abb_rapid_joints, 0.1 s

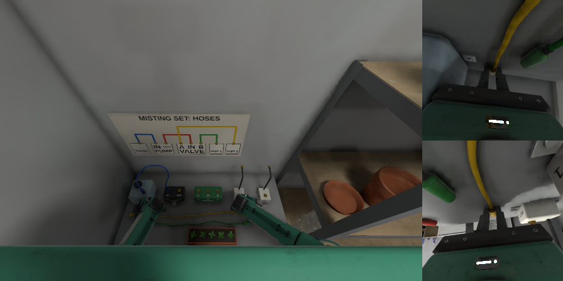R joints 10 21 -54 79 -6 -99 -42, 390 -274 796, 1 -64 -76, 100 2 0, 15. L joints -6 12 -13 79 -34 -84 -69, 384 416 796, 0 71 -70, -100 1 1, 16. Torso joints 917. Base. Head 0 49. Camera 129 1 1705, 65 0 -76, 0 -100 0
T_ROB_R: MoveAbsJ [9.7,20.8,-53.6,78.8,-6.0,-98.5,-42.2], vmax, fine, tool0;
T_ROB_R: g_MoveTo 15.4;
T_ROB_L: MoveAbsJ [-6.2,12.0,-13.1,79.0,-33.9,-83.7,-68.9], vmax, fine, tool0;
T_ROB_L: g_MoveTo 15.7;
Set_torso [917.3];
Set_base [0.0,0.0,0.0];
Set_head [0.1,49.1];

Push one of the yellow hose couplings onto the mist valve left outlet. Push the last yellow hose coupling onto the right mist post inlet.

T_ROB_R: MoveAbsJ [9.6,21.0,-53.5,78.6,-6.0,-97.8,-42.0], vmax, fine, tool0;
T_ROB_R: g_MoveTo 0.0;
T_ROB_L: MoveAbsJ [-6.6,12.1,-13.0,79.2,-33.3,-83.6,-69.4], vmax, fine, tool0;
T_ROB_L: g_MoveTo 0.0;
Set_torso [916.5];
Set_base [0.0,-0.1,0.0];
Set_head [0.2,49.1];
